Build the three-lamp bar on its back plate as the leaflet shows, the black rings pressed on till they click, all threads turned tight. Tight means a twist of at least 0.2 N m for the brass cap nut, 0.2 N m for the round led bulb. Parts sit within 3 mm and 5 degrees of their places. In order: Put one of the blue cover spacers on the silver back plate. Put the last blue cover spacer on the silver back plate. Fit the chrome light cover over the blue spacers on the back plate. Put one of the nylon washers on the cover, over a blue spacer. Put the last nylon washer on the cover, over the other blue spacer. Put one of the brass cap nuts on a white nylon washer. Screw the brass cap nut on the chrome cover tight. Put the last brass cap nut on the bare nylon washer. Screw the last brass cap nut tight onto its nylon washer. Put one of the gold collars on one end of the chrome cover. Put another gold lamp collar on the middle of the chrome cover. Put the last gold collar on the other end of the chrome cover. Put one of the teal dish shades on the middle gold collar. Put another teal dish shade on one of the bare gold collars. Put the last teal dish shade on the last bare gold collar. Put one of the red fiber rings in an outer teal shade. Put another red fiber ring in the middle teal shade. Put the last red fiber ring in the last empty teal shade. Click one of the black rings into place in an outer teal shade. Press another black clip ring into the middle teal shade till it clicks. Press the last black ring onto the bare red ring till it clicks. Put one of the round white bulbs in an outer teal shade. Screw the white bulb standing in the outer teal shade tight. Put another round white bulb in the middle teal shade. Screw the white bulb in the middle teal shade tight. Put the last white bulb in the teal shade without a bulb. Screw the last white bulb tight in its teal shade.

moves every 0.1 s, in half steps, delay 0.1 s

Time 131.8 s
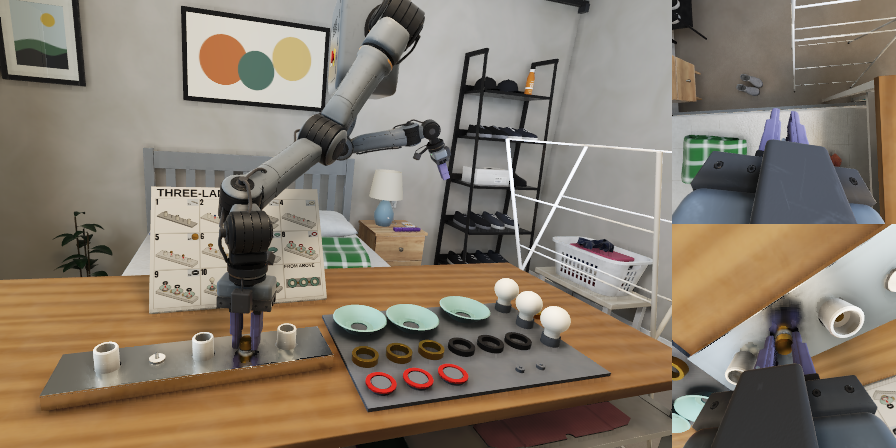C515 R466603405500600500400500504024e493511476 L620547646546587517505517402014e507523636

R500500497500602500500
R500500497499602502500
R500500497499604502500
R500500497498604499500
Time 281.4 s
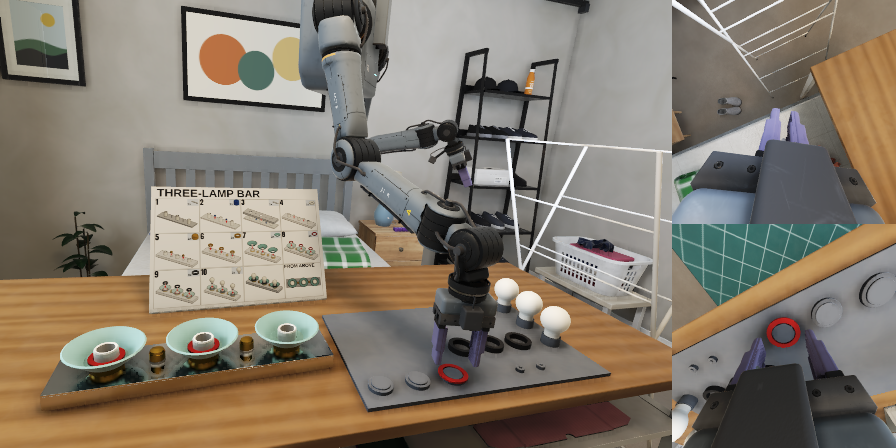C515 R562603401500600500400500500058e513520472 L629547602549587501471517406014e519523631

hold
hold
hold
R500510500500500500506
R502520499
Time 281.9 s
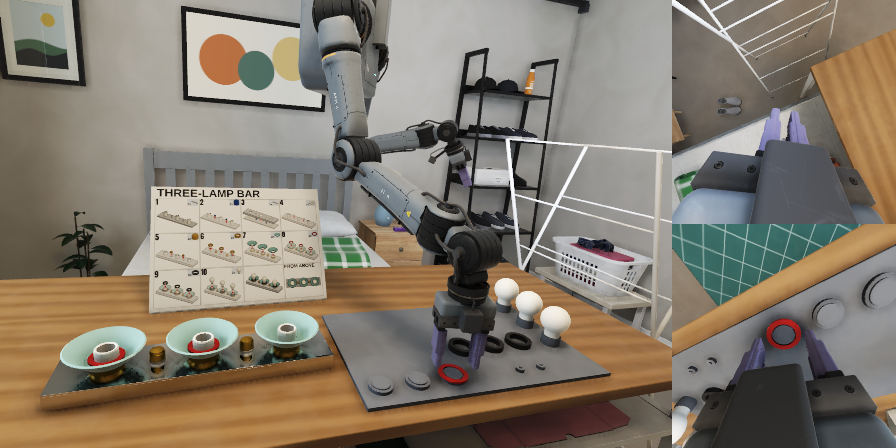C515 R562603401500600500400500500058e513520472 L629547602549587501471517406014e519523631

R502524499
R500520500
R500512500
hold
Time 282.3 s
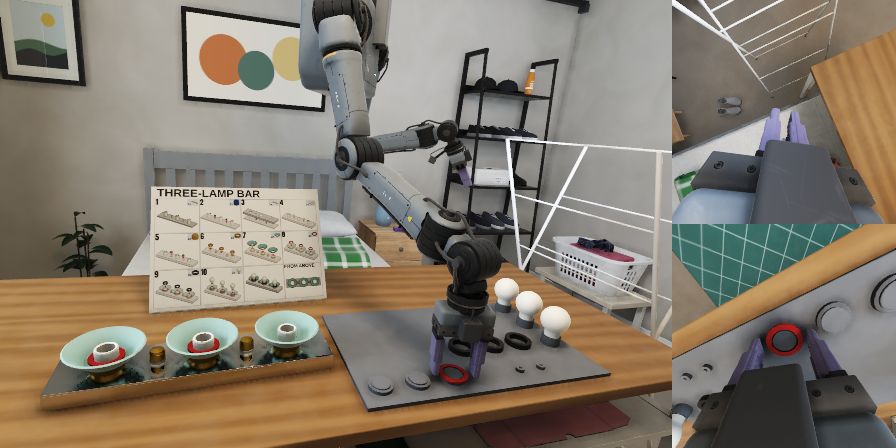C515 R562608401500600500400500500064e514519470 L629547602549587501471517406014e519523631

hold
hold
hold
R500500500500500500480
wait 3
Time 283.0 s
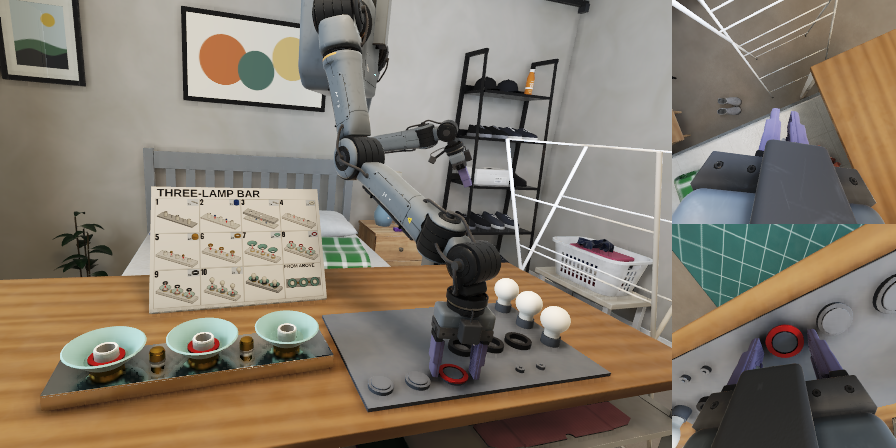C515 R562608401500600500400500500064e515519470 L629547602549587501471517406014e519523631

hold
hold
R500492500
R500480500
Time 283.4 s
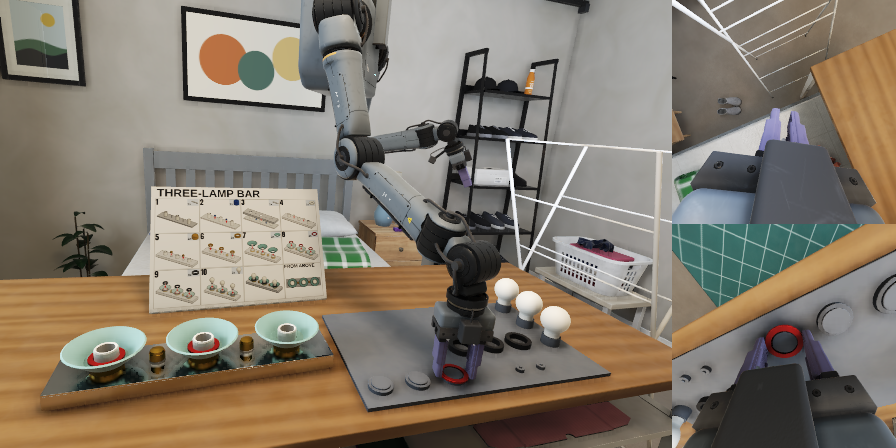C515 R562608401500600500400500500052e515519470 L629547602549587501471517406014e519523631

R496470499500500500490
R488460499
R466460495
R437470487
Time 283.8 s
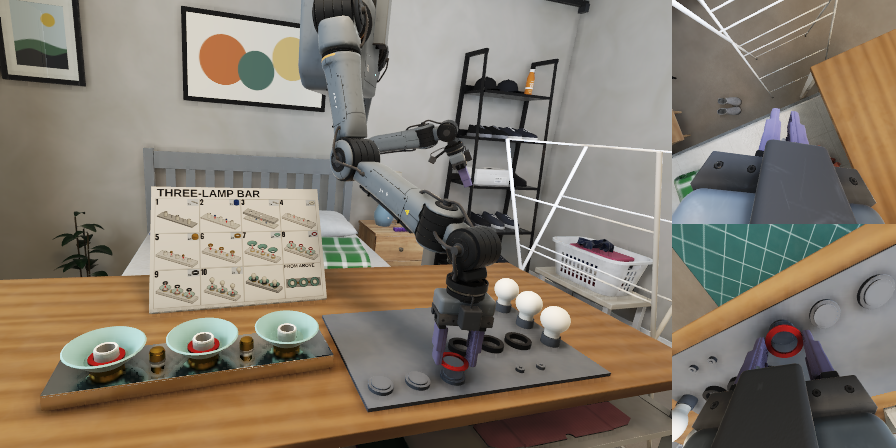C515 R560601400501600500400501500051e512521472 L629547602549587501471517406014e519523630

R409478483
R394480487
R388482494
R384482499
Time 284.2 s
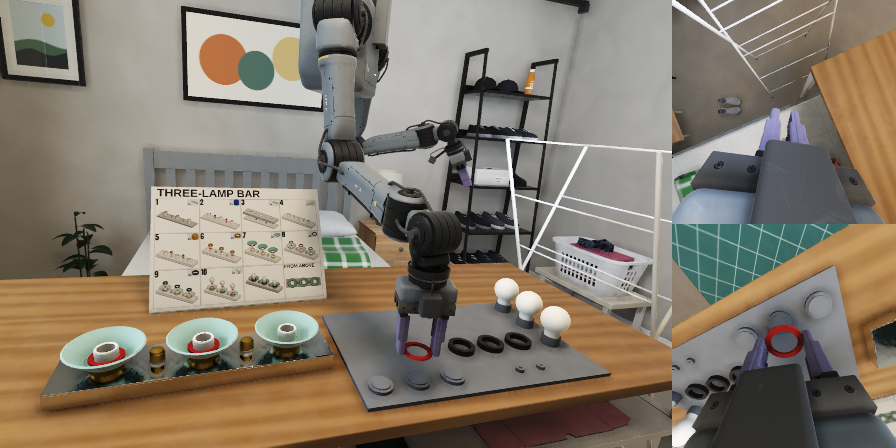C515 R543596398501600500400501500051e505523478 L629547602549587500471517406014e519523630

R384482505
R387484512
R388486521
R386488529
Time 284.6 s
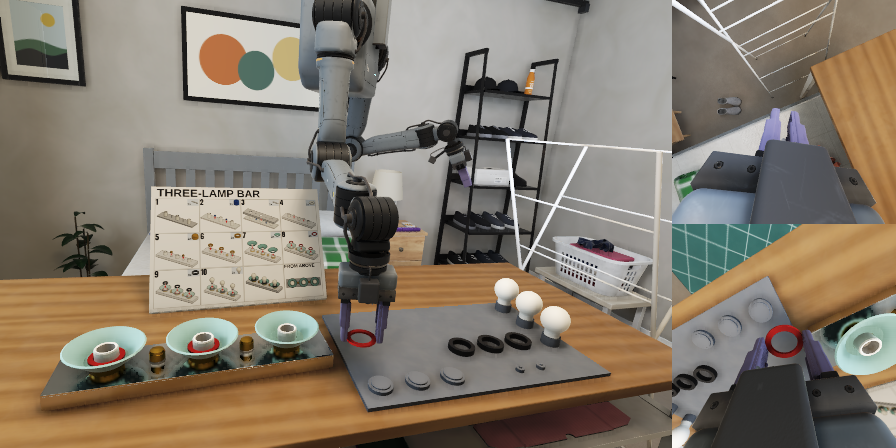C515 R515591399501600500400501499051e498524486 L629547602549587500471517406014e519523630

R389490533
R396494538
R413500538
R435506532
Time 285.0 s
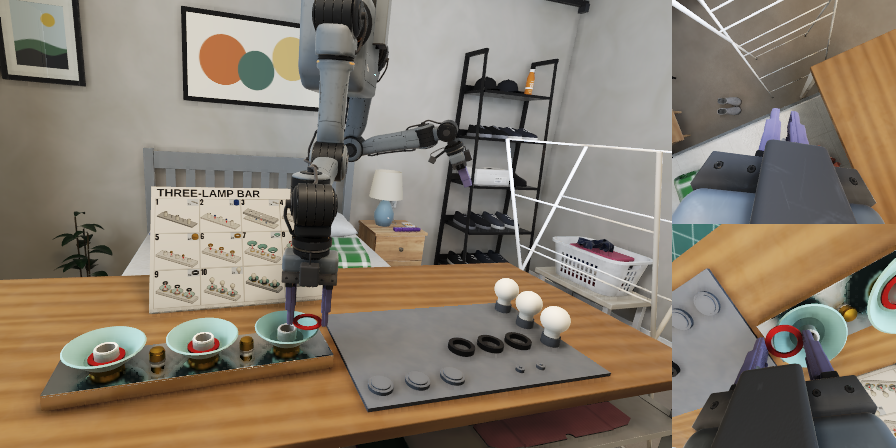C515 R493590406501600500400501499051e497525495 L629547602549587500471517406014e519523630

R462514518
R483522508
R495520503
hold
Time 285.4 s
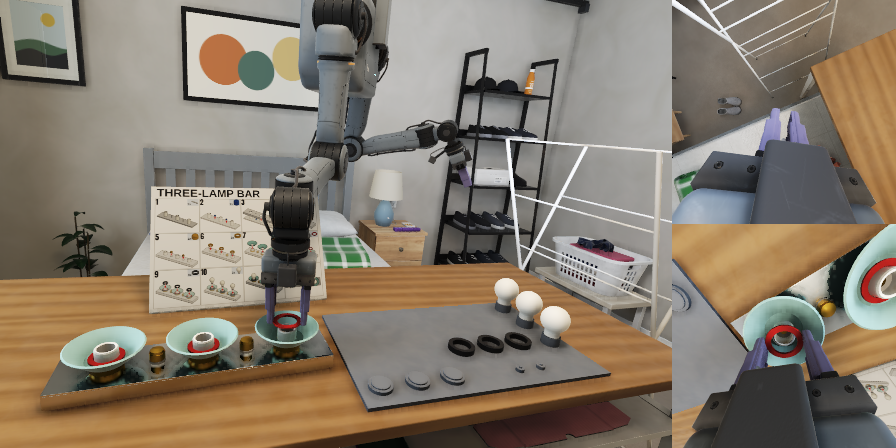C515 R483593411500600500400500500051e497525499 L629547602549587501471517406014e519523630

R502502499
hold
R500500500
hold
hold
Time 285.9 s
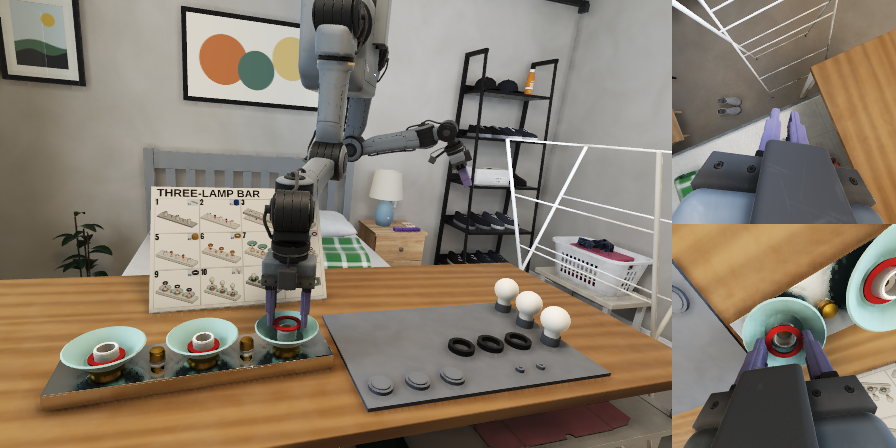C515 R484594411500600500400500500051e496525499 L629547602549587501471517406014e519523631

hold
hold
hold
R502500499
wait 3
R500502500
R500508500
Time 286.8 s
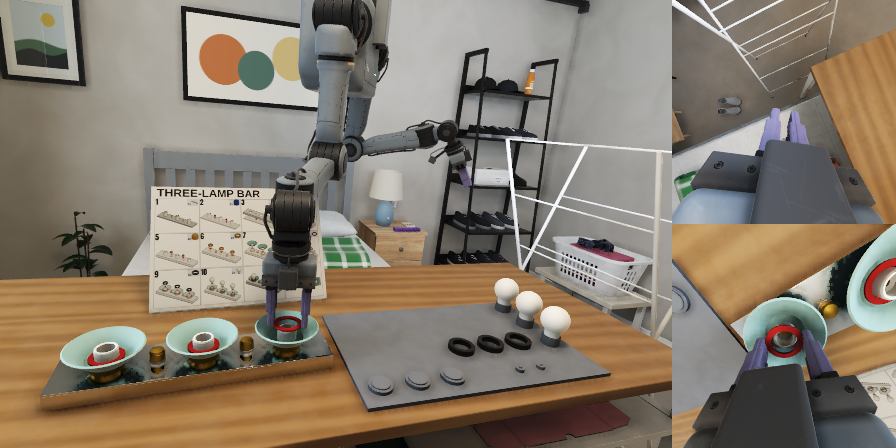C515 R484594410500600500400500500051e496525498 L629547602549587501471517406014e519523631

R500510500
R500512500
R500512500
R500510500
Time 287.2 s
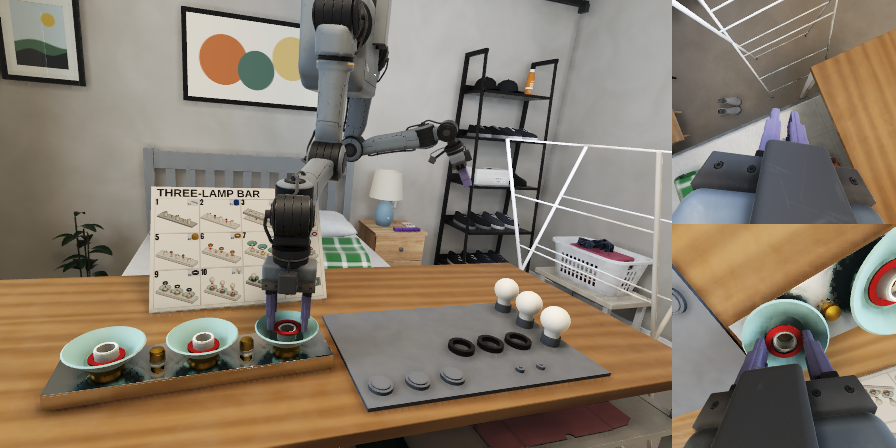C515 R484596410500600500400500500051e496525498 L629547602549587501471517406014e519523631

R500510500
hold
hold
hold
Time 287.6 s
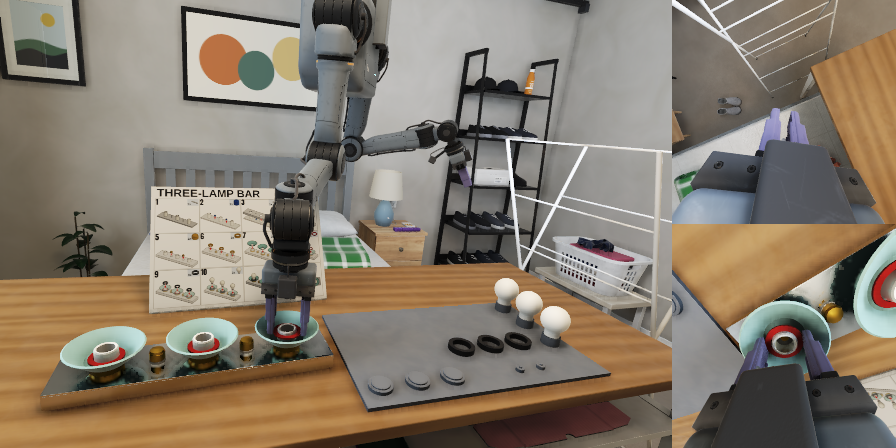C515 R484598410500600500400500500051e495525498 L629547602549587501471517406014e519523630

R502500501500500500510
R502500501500500500507
R500500500
hold
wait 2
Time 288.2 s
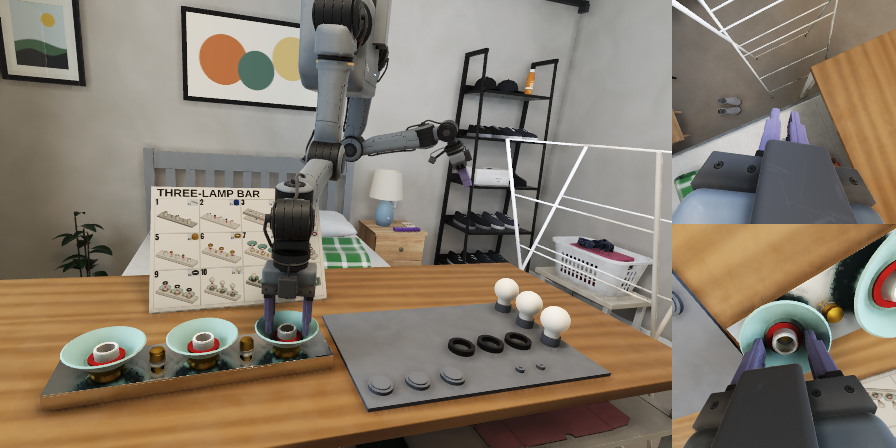C515 R484598410500600500400500500058e495525498 L629547602549587501471517406014e519523631

R500498500
R500486500
R500472500
R504460499
R514458496500502500500
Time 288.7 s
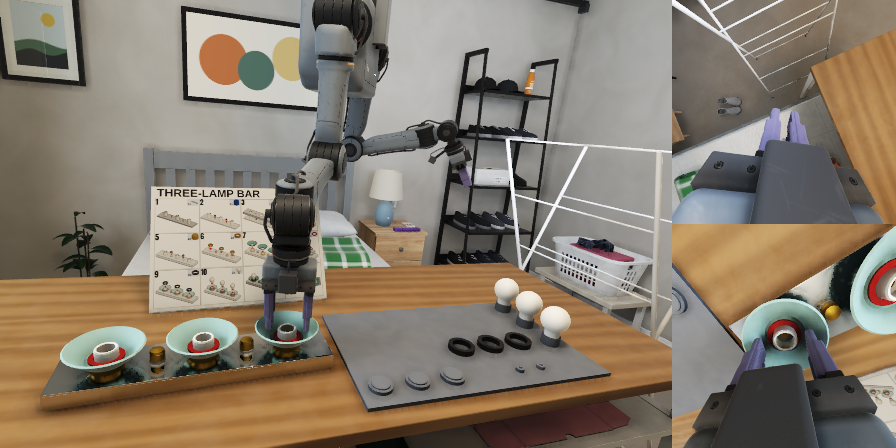C515 R484596410500600500400500500058e496525498 L629547602549587501471517406014e519523631

R541474488500506500500
R570492480500510500500
R593502478500516500500
R609508481500518500500
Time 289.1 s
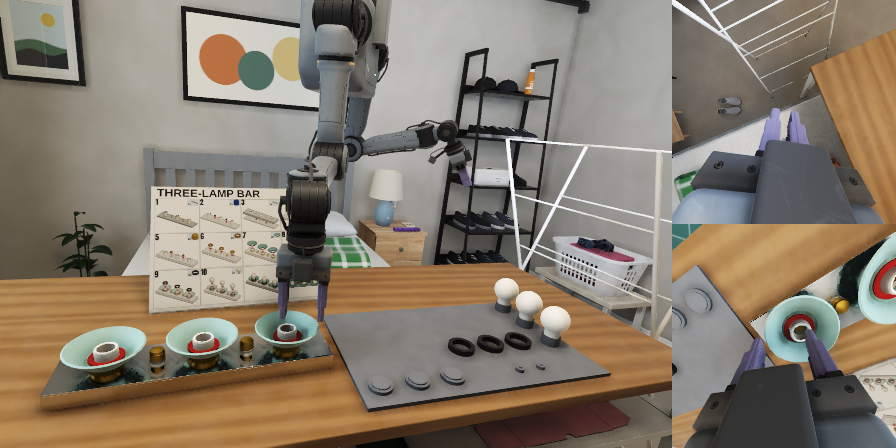C515 R493589408500600500400500504058e497525498 L629547602549587501471517406014e519523631

R618512487500518500500
R620514494500518500500
R619514504500520500500
R619514512500520500500
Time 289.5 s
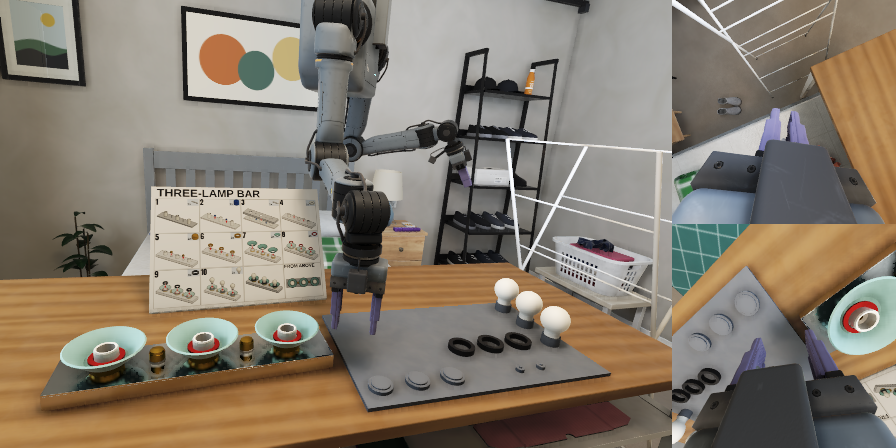C515 R518591405500600500402500518058e497525492 L629547602549587501471517406014e519523631

R617514520500518500500
R615514528501518498500
R612514537499520498500
R610514545500520500500
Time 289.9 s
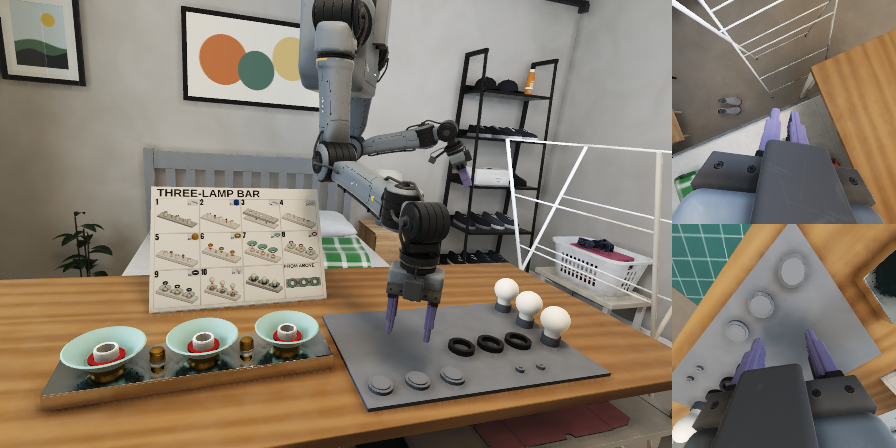C515 R544594409499600500405499532058e502524487 L629547602549587501471517406014e519523631

R606516552500518500500
R598514552500516500500
R574518548500512500500
R551520535499508498500
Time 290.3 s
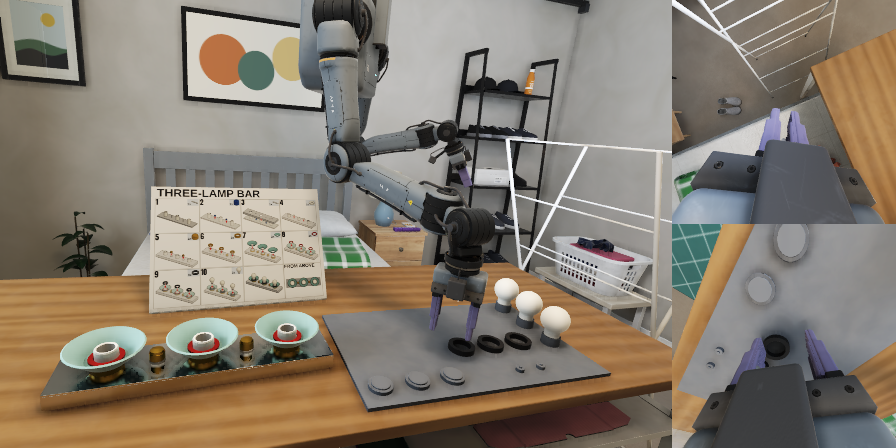C515 R567598420499600500411499546058e510523486 L629547602549587501471517406014e519523631

R526524520501504498500e512498503
R509524507
R501514498
hold
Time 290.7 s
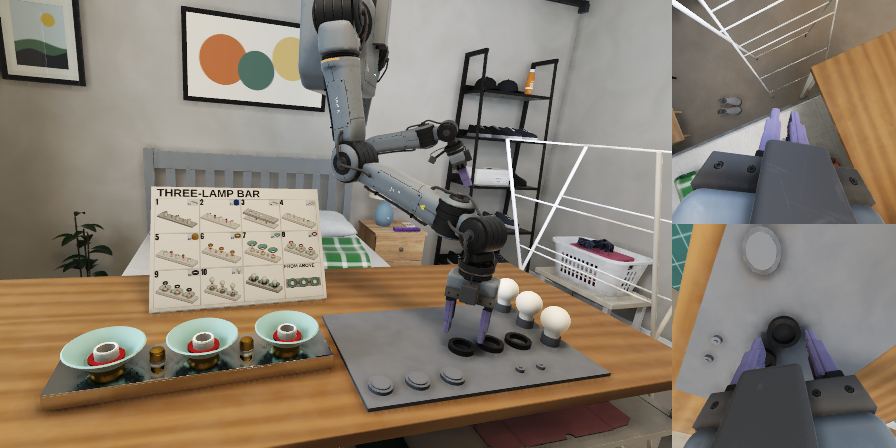C515 R574603425500600500413500549058e513523486 L629547602549587501471517406014e519523631

hold
hold
hold
R500502500500500500506
R500512500
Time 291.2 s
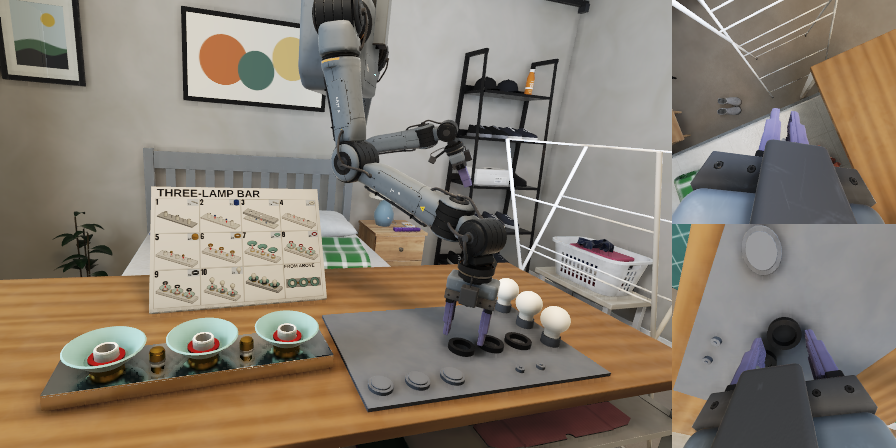C515 R574603425500600500413500549058e514523486 L629547602549587501471517406014e519523631

R500520500
R500522500
R500520500
R500512500
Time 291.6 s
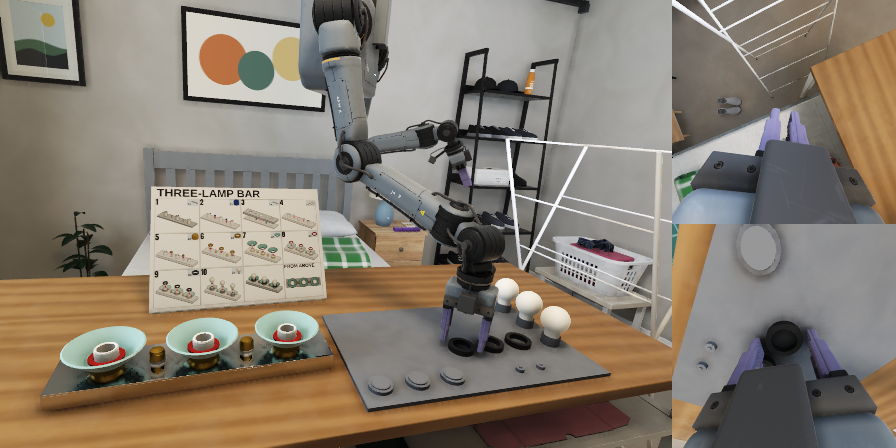C515 R574608425500600500413500549064e515522486 L629547602549587501471517406014e519523631

hold
hold
R500500500500500500480
hold
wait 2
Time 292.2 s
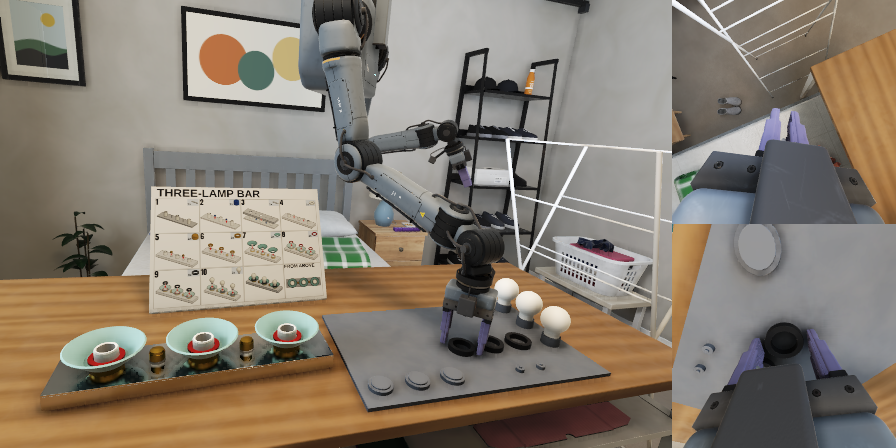C515 R574609425500600500413500549056e515522485 L629547602549587501471517406014e519523631

hold
hold
R500496500
R500486500500500500490
R498474499
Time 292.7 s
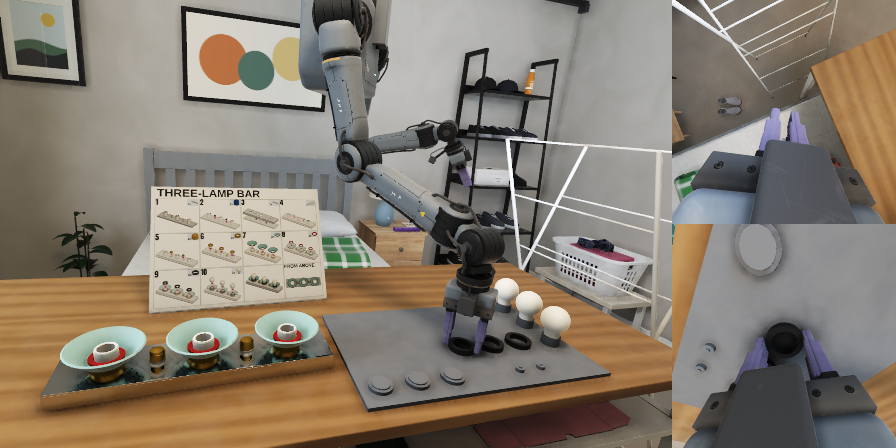C515 R574608425500600500413500549052e515522485 L629547602549587501471517406014e519523631

R489466495
R473462486
R443468472
R418476459
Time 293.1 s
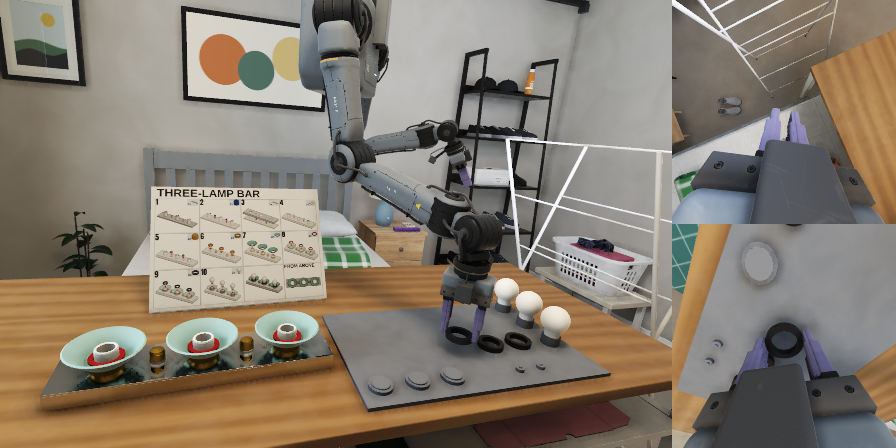C515 R570600423500600500413500549051e511523487 L629547602549587500471517406014e519523630

R401482452
R393482452
R391480453
R388482454
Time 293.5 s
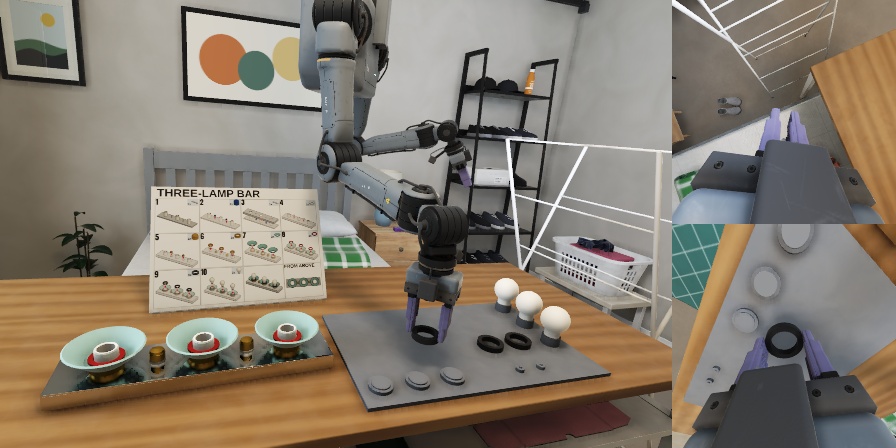C515 R548596412500600500413500549051e504524489 L629547602549587500471517406014e519523630

R390482455
R387482458
R387482460
R385482464
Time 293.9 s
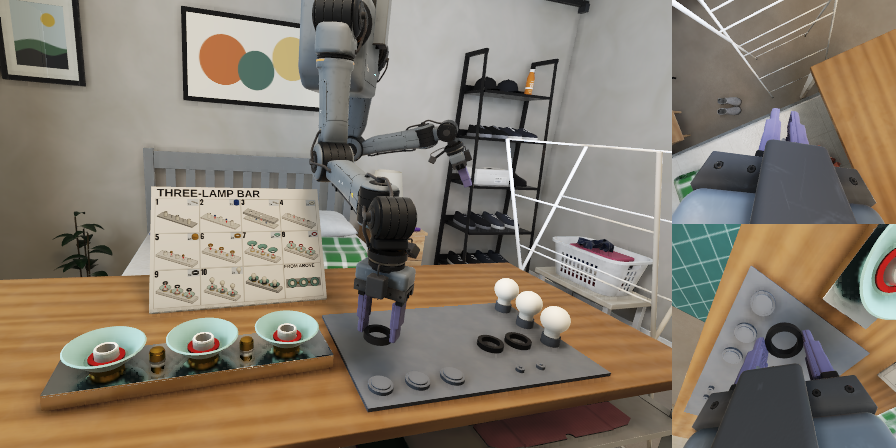C515 R523592403500600500413500549051e499525489 L629547602549587500471517406014e519523630

R387486466
R384490468
R382492469
R383494474
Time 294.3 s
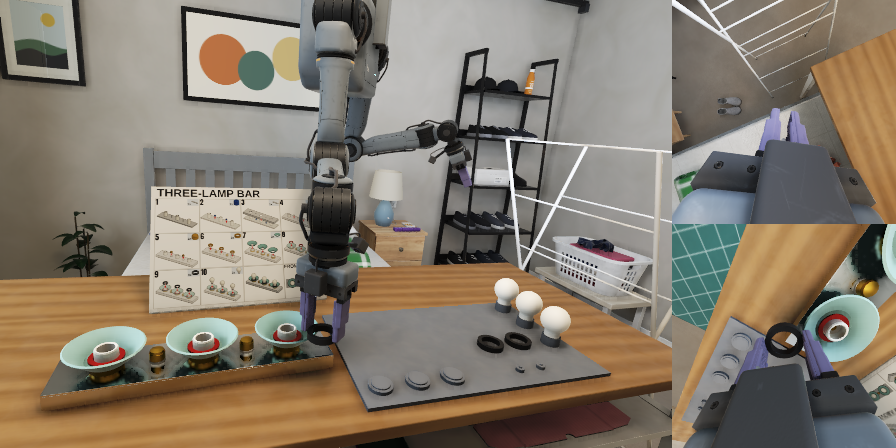C515 R497589395500600500413500549051e498524486 L629547602549587500471517406014e519523630

R382496476
R382498477
R379498481
R380498483
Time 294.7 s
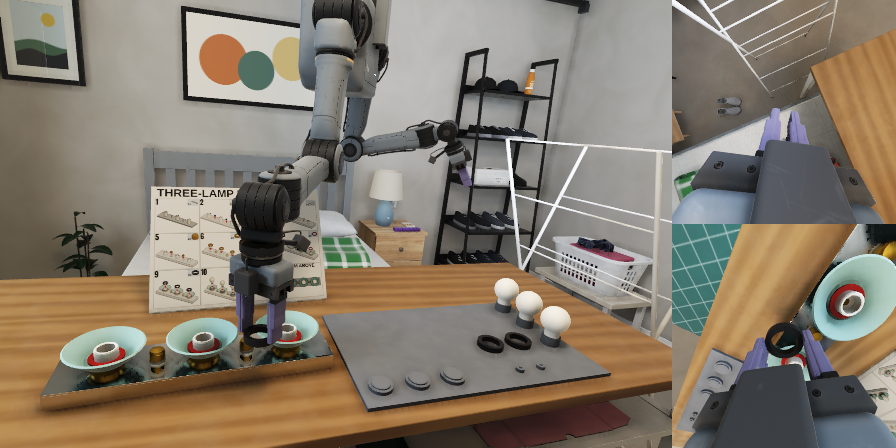C515 R471588390500600500413500549051e493523479 L629547602549587500471517406014e519523630

R380498485
R381496488
R378496491
R380498491
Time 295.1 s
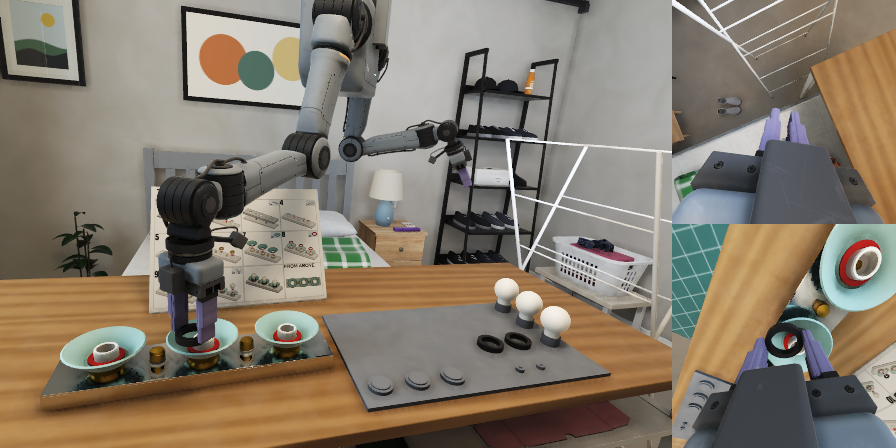C515 R444588387500600500413500549051e484520469 L629547602549587500471517406014e519523630

R381498494
R388500498
R411504500
R435510501
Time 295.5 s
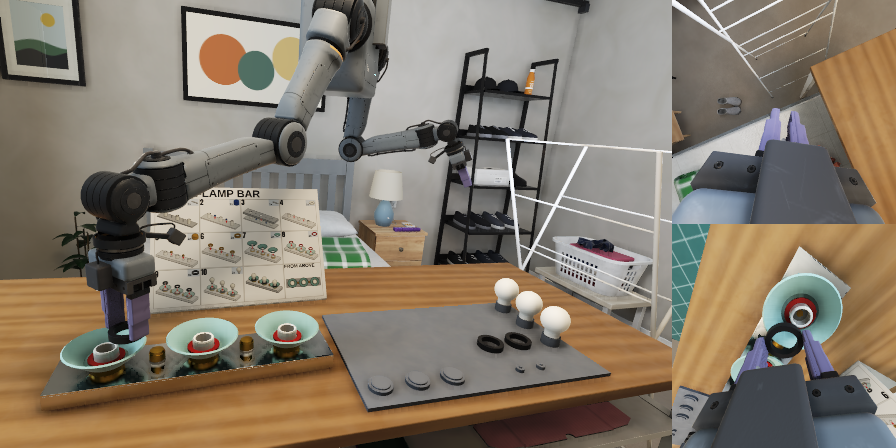C515 R419588386500600500413500549051e470513460 L629547602549587500471517406014e519523630

R466520501
R487524501
R500516500
hold
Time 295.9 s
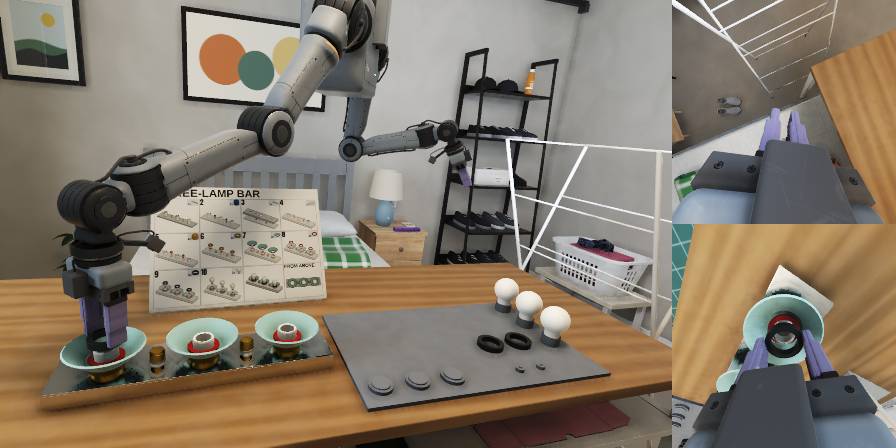C515 R413592387500600500413500549051e463508455 L629547602549587500471517406014e519523630

R500500500
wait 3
R500502500
R500508500
R498510499
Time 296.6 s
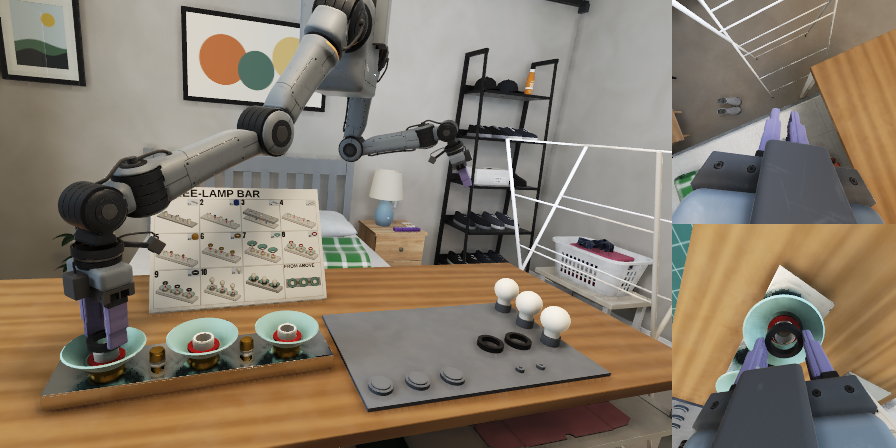C515 R413592387500600500413500549051e463507455 L629547602549587501471517406014e519523631

R498510499
R500512500
R500512500
R500510500
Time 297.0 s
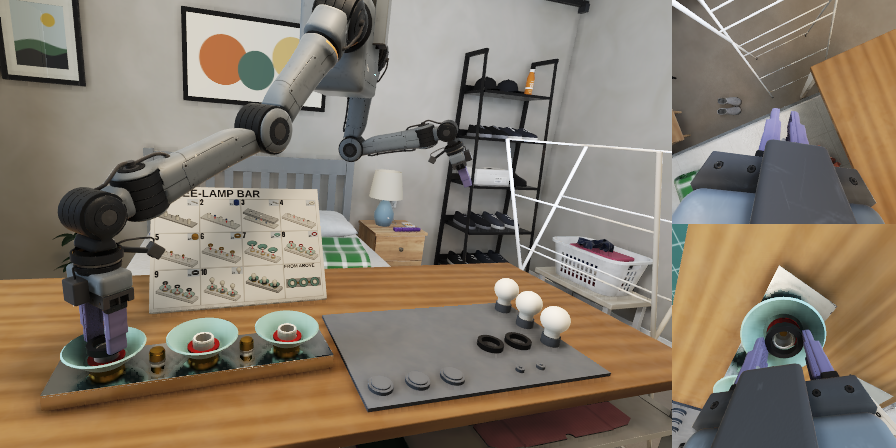C515 R413595386500600500413500549051e462506454 L629547602549587501471517406014e519523630

R501510498
R500512500
R500512500
R500510500
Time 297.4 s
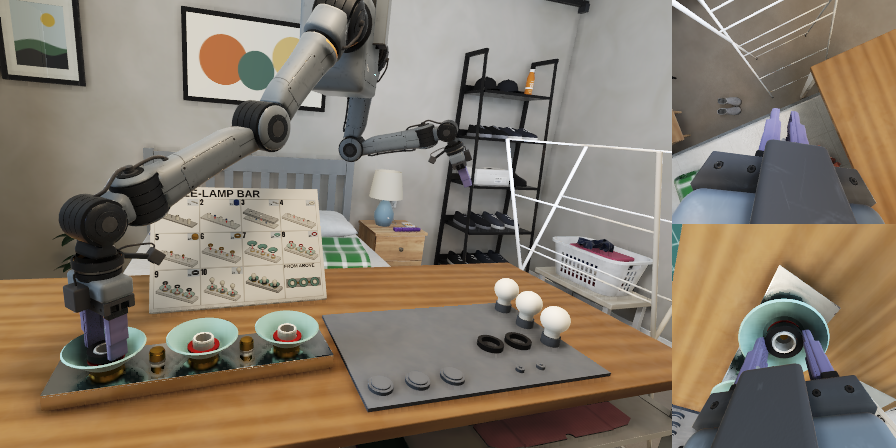C515 R413597386500600500413500549051e461505452 L629547602549587500471517406014e519523630

R501516502
R501520502
R501520502
hold
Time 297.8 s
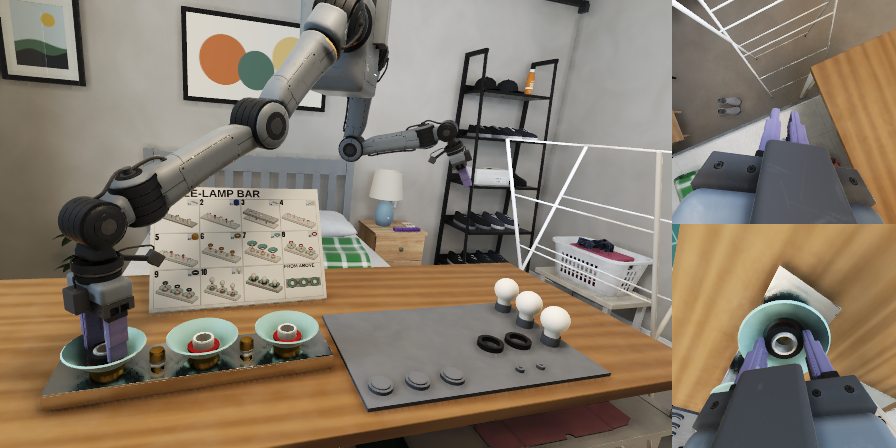C515 R413598386500600501413500549052e461504451 L629547602549587500471517406014e519523631

R501512502
R501506502
R501502502
R501500502
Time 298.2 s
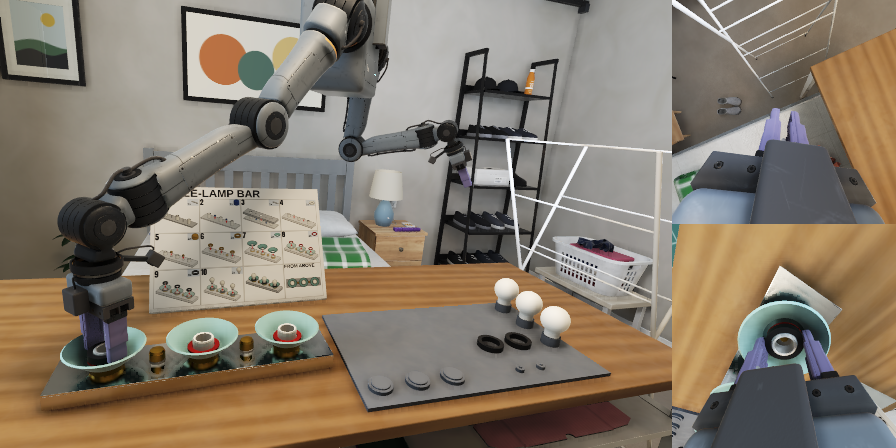C515 R413598386500600501413500549051e461504451 L629548602549587501471517406014e519523631

hold
hold
R500500500
hold
hold
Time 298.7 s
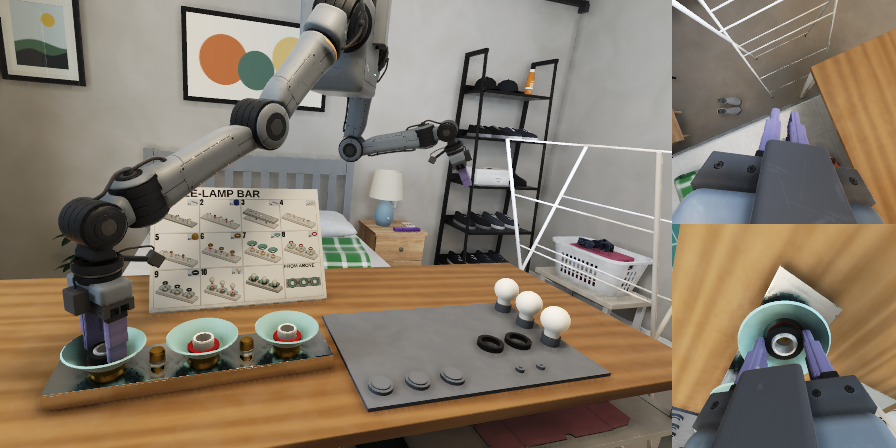C515 R413598386500600500413500549051e461504452 L629547602549587500471517406014e519523630

hold
R502500501500500500510
R502500501500500500507
hold
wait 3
